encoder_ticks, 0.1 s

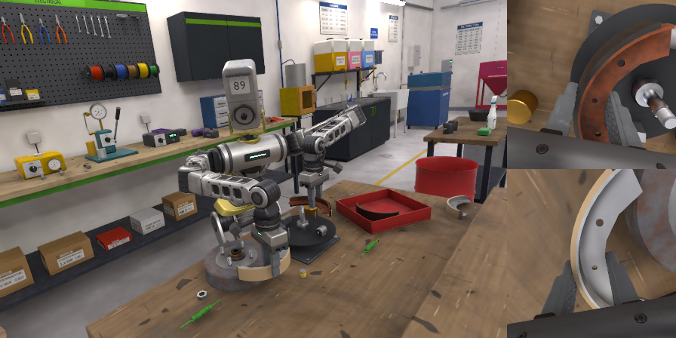R joints 97 25 -97 52 -83 90 -66, 593 -216 85, 0 -1 -100, -100 -5 0, 32. L joints 117 27 -108 105 112 -79 91, 400 72 126, 0 0 -100, 32 -95 0, 32. Torso joints 306. Base. Camera 1226 -518 567, -88 39 -28, 43 90 -10
3150,2328,940,2640,1107,3077,1301,32,3385,2352,819,3247,3326,1147,3087,32,306,0,0,2048

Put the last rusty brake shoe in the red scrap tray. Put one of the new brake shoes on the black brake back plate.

3192,2352,947,2758,1126,3106,1544,21,3438,2366,844,3220,3383,1090,3055,0,305,0,0,2048
